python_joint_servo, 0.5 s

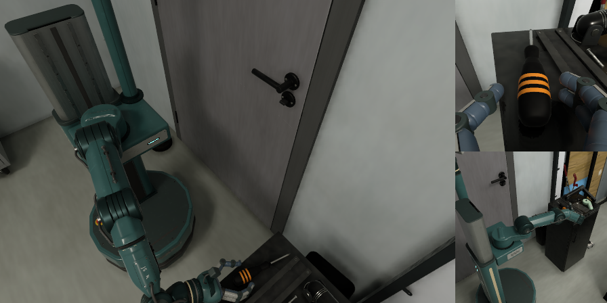R joints 24 -11 84 42 -101 -76 140, 686 56 800, 28 91 -30, 96 -27 11, 53, tips 0 -34 122, 10 34 123, -10 34 123. Torso joints 565. Camera 839 -127 1594, -49 41 -77, 64 76 0
arm.servo_j([0.413, -0.198, 1.464, 0.732, -1.769, -1.327, 2.442])
arm.gripper.move(0.053)
arm.move_thumb(0.000, -0.034, 0.122)
arm.move_index(0.010, 0.034, 0.123)
arm.move_middle(-0.010, 0.034, 0.123)
torso.move(0.565)

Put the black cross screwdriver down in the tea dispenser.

arm.servo_j([0.455, -0.229, 1.293, 0.869, -1.782, -1.343, 2.474])
arm.gripper.move(0.094)
arm.move_thumb(0.000, -0.056, 0.122)
arm.move_index(0.010, 0.055, 0.123)
arm.move_middle(-0.010, 0.056, 0.123)
